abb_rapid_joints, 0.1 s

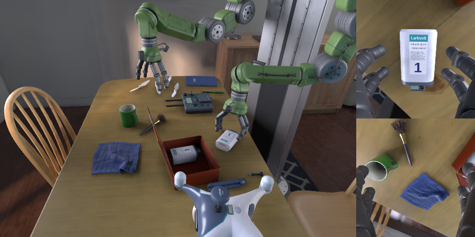R joints 11 -14 70 56 121 146 21, 490 -275 264, 0 0 -100, 0 100 0, 126, tips 18 -74 147, 18 74 147, -18 74 147, -18 -74 147. L joints -47 -32 33 89 138 101 -63, 313 22 72, 22 5 -97, 19 -98 0, 83, tips 18 50 147, 18 -49 147, -18 -49 147, -18 49 147. Torso joints 820. Camera 1032 475 672, -57 -62 -54, -74 68 0
T_ROB_R: MoveAbsJ [10.8,-13.9,70.2,55.6,121.3,146.2,20.5], vmax, fine, tool0;
T_ROB_R: g_MoveTo 126.1;
T_ROB_R: Set_thumb [18.4,-73.8,146.7];
T_ROB_R: Set_index [18.4,73.6,146.7];
T_ROB_R: Set_middle [-18.4,73.6,146.7];
T_ROB_R: Set_ring [-18.4,-73.6,146.7];
T_ROB_L: MoveAbsJ [-46.7,-31.7,32.9,89.1,137.8,100.5,-62.6], vmax, fine, tool0;
T_ROB_L: g_MoveTo 82.7;
T_ROB_L: Set_thumb [18.4,49.7,147.1];
T_ROB_L: Set_index [18.4,-49.0,146.9];
T_ROB_L: Set_middle [-18.4,-49.0,146.9];
T_ROB_L: Set_ring [-18.4,49.0,146.9];
Set_torso [820.0];

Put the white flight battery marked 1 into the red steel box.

T_ROB_L: MoveAbsJ [-47.2,-30.5,31.3,87.9,138.7,98.1,-60.1], vmax, fine, tool0;
T_ROB_L: g_MoveTo 83.0;
T_ROB_L: Set_thumb [18.4,49.6,147.1];
T_ROB_L: Set_index [18.4,-49.3,146.9];
T_ROB_L: Set_middle [-18.4,-49.3,146.9];
T_ROB_L: Set_ring [-18.4,49.3,146.9];
